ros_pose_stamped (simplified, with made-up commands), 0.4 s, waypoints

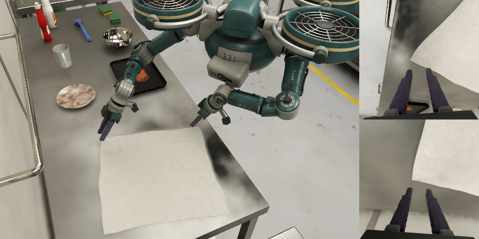R 399 -434 49, 34 -38 -86, 74 67 0, 30. L 192 -107 49, -14 -45 -88, 96 -29 0, 30. Camera 1094 150 977, -67 -24 -70, -35 93 1
right_pose: {position: {x: 0.3994, y: -0.4344, z: 0.0487}, orientation: {x: 0.391, y: 0.881, z: -0.107, w: 0.243}}
right_gripper: {position: 0.0300}
left_pose: {position: {x: 0.1925, y: -0.1068, z: 0.0490}, orientation: {x: 0.781, y: 0.577, z: -0.193, w: 0.143}}
left_gripper: {position: 0.0300}

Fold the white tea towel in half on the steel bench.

right_pose: {position: {x: 0.3992, y: -0.4333, z: 0.0405}, orientation: {x: 0.391, y: 0.881, z: -0.107, w: 0.243}}
left_pose: {position: {x: 0.1926, y: -0.1065, z: 0.0416}, orientation: {x: 0.781, y: 0.577, z: -0.193, w: 0.142}}
